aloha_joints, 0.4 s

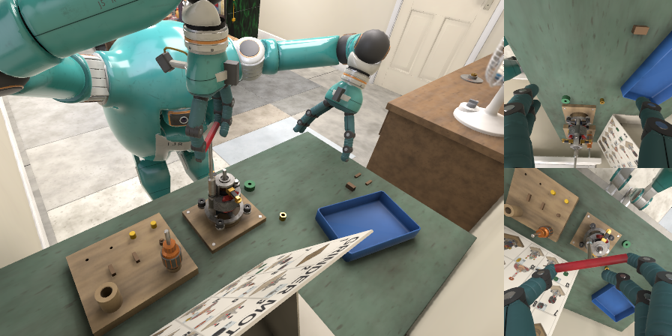R joints 145 57 -72 90 117 -107 -60, 484 -85 248, 2 2 -100, -65 76 0, 74, tips 0 -50 145, 12 56 146, -12 26 145. L joints 92 91 -36 113 -62 85 57, 470 225 130, 5 -42 -91, 99 11 0, 126, tips 0 75 145, 12 -74 147, -12 -74 147. Torso joints 316. Base. Camera 854 -263 526, -62 45 -65, 54 84 7
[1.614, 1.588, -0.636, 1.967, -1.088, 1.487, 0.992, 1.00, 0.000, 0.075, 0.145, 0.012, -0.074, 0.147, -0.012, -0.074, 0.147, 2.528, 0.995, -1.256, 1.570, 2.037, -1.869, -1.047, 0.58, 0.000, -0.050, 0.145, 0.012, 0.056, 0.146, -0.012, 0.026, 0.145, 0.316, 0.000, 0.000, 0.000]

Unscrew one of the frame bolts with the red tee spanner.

[1.613, 1.590, -0.636, 1.968, -1.087, 1.486, 0.991, 1.00, 0.000, 0.075, 0.145, 0.012, -0.074, 0.147, -0.012, -0.074, 0.147, 2.532, 0.995, -1.253, 1.558, 2.051, -1.873, -1.030, 0.47, 0.000, -0.027, 0.143, 0.012, 0.023, 0.143, -0.012, 0.026, 0.145, 0.316, 0.000, 0.000, 0.000]
